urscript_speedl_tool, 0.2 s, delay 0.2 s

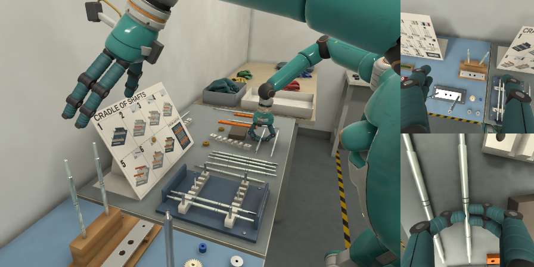R 279 552 1071, 0 100 1, -93 -1 36, 3, tips 0 -11 128, 12 9 130, -12 9 130. L -154 145 421, -51 86 10, 28 5 96, 126, tips 0 75 146, 12 -74 146, -12 -74 146. Base. Camera 554, 0 43 90, 100 -1 0

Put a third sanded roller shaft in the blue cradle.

speedl(in_tool([0.112, 0.019, -0.161, -0.02, 0.09, -0.36]), a=5) # right
rq_move(255) # right
set_thumb([0.000, 0.000, 0.000]) # right
set_index([0.000, 0.000, 0.000]) # right
set_middle([0.000, 0.000, 0.000]) # right
speedl(in_tool([0.000, 0.000, 0.000, 0.00, 0.00, 0.00]), a=5) # left
rq_move(0) # left
set_thumb([0.000, 0.000, 0.000]) # left
set_index([0.000, 0.000, 0.000]) # left
set_middle([0.000, 0.000, 0.000]) # left
set_base([0.000, 0.000, 0.00])
